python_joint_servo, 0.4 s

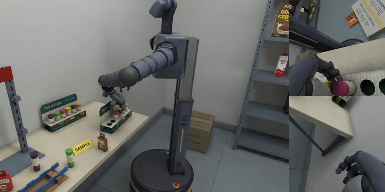R joints -39 53 7 127 52 -45 -12, 320 -301 843, 0 0 -100, 83 57 0, 34, tips 15 13 124, 15 80 125, 7 43 75, -10 40 66, -21 39 59. L joints 78 51 -106 112 -78 75 55, 360 190 893, 19 -17 -97, 98 4 18, 26, tips 14 -23 125, 23 -65 124, 6 -64 125, -10 -43 56, -22 -42 51. Torso joints 765. Base. Camera 285 1366 1502, -7 -92 -39, -100 7 4
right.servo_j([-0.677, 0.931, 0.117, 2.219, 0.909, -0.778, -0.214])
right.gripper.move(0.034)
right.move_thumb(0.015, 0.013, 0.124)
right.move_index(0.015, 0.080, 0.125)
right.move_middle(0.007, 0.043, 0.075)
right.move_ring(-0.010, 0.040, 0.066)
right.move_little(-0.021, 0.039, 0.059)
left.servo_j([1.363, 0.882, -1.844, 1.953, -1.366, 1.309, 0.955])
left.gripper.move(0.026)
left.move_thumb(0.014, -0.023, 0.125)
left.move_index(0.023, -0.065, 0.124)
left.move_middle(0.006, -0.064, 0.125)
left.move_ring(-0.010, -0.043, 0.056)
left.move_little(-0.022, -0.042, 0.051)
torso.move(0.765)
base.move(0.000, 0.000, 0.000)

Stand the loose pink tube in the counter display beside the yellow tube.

right.servo_j([-0.676, 0.931, 0.116, 2.219, 0.909, -0.780, -0.213])
right.move_thumb(0.016, 0.013, 0.124)
right.move_middle(0.007, 0.043, 0.074)
right.move_ring(-0.010, 0.040, 0.065)
left.gripper.move(0.027)
left.move_thumb(0.014, -0.021, 0.125)
left.move_index(0.024, -0.066, 0.125)
left.move_ring(-0.010, -0.042, 0.056)
left.move_little(-0.021, -0.041, 0.051)
